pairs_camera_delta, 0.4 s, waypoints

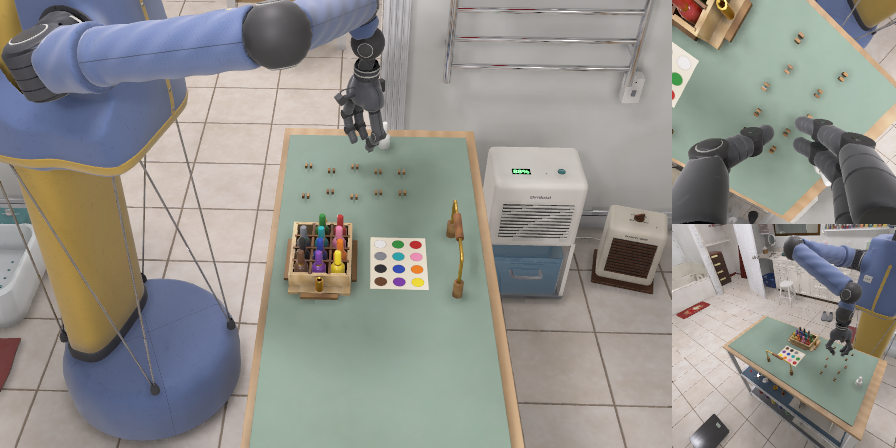R 69 -207 2010, -1 74 67, -52 -57 63, 25, tips 0 -25 176, 15 23 178, -15 24 178. Base. Camera 1309, 0 -75 -66

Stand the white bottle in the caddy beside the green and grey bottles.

position x=+62 y=-82 z=+130 rotation rx=-0.6 ry=+0.6 rz=-0.7 thumb thumb_x=+0 thumb_y=+0 thumb_z=+0 index index_x=+0 index_y=+0 index_z=-1 middle middle_x=+0 middle_y=-1 middle_z=+0 | base forward=+0 left=+0 turn_left=+0.0
